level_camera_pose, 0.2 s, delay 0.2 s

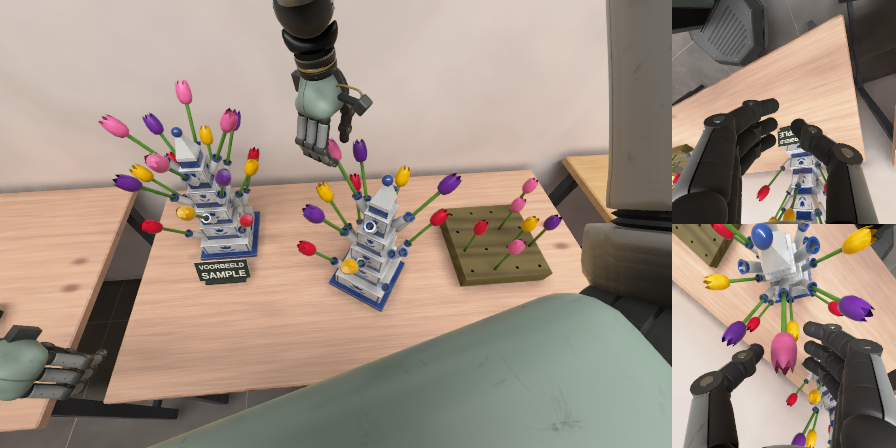R -3 375 439, 16 99 1, -61 11 -79, 44, tips 0 -32 145, 23 29 146, 0 30 147, -23 30 147. L -439 557 89, 20 96 18, -89 11 45, 14, tips 0 16 145, 23 -15 146, 0 -15 147, -23 -15 147. Base. Head -19 55. Camera 832, 0 82 57, 100 0 0
R499594360516599501439511421044t500500500i500500500m500500500r500500500 L390639272520596518411511545014t500500500i500500500m500500500r500500500 B500500500 E500500

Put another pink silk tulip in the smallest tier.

R498590361516599501439511421045t500499500i500501500 Lm500499500
